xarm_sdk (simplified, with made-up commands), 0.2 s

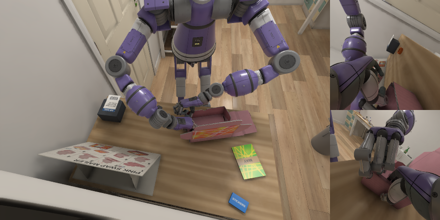R 438 -85 28, -1 14 -99, -13 98 14, 15, tips 15 40 123, 21 70 125, 4 69 125, -13 69 121. L 386 -110 70, 46 -39 -80, 13 92 -38, 16, tips 9 -27 104, 17 -73 107, 6 -44 74, -10 -40 66. Base. Camera 813 -128 828, -53 -8 -84, 1 99 -10
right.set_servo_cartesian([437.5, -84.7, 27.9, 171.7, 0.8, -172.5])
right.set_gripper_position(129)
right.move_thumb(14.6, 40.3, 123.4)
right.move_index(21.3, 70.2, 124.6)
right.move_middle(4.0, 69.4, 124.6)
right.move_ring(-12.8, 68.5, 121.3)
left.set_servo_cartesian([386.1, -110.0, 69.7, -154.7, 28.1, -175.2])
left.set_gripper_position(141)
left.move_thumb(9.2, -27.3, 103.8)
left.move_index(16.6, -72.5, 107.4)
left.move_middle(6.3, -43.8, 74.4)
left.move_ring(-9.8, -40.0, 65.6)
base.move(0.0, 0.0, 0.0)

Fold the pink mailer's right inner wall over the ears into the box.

right.set_servo_cartesian([439.4, -85.9, 26.4, 171.8, 0.7, -172.5])
right.set_gripper_position(4)
right.move_thumb(15.1, 42.4, 122.9)
right.move_index(21.3, 67.8, 124.1)
right.move_middle(4.1, 66.7, 123.9)
right.move_ring(-12.7, 67.6, 121.1)
left.set_servo_cartesian([390.2, -108.5, 51.0, -153.7, 27.1, -174.5])
left.set_gripper_position(268)
left.move_thumb(19.0, -11.4, 106.1)
left.move_index(16.5, -72.6, 107.4)
left.move_middle(6.3, -43.8, 74.5)
left.move_ring(-9.8, -40.7, 65.3)
base.move(0.0, 0.1, 0.0)
